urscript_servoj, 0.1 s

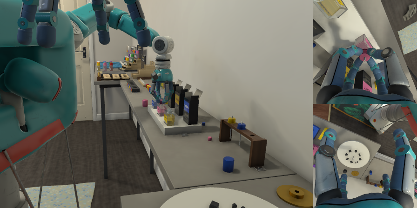R joints 104 56 -55 121 123 -102 5, 294 -140 324, 0 0 -100, 0 100 0, 126, tips 0 -73 123, 72 0 123, 0 72 123, -72 0 123. L joints 42 112 -62 116 -78 64 -131, 305 530 88, 0 -1 -100, -84 -54 1, 16, tips 0 14 122, 15 0 122, 0 -15 123, -14 0 123. Torso joints 468. Base. Camera 424 -423 321, -14 96 -25, 99 15 1
servoj([1.8128, 0.9729, -0.9582, 2.1129, 2.1507, -1.7802, 0.0837]) # right
rq_move(0) # right
set_thumb([0.000, -0.073, 0.123]) # right
set_index([0.072, 0.000, 0.123]) # right
set_middle([0.000, 0.072, 0.123]) # right
set_ring([-0.072, 0.000, 0.123]) # right
servoj([0.7373, 1.9623, -1.0872, 2.0278, -1.3565, 1.1121, -2.2885]) # left
rq_move(224) # left
set_thumb([0.000, 0.014, 0.122]) # left
set_index([0.015, 0.000, 0.122]) # left
set_middle([0.000, -0.015, 0.123]) # left
set_ring([-0.014, 0.000, 0.123]) # left
set_torso([0.468])
set_base([0.000, 0.000, 0.0000])

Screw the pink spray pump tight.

servoj([0.7278, 1.9595, -1.0756, 2.0290, -1.3599, 1.1175, -2.7713]) # left
rq_move(251) # left
set_thumb([0.000, 0.013, 0.122]) # left
set_index([0.014, 0.000, 0.122]) # left
set_middle([0.000, -0.014, 0.123]) # left
set_ring([-0.013, 0.000, 0.123]) # left
set_base([0.000, 0.000, 0.0001])
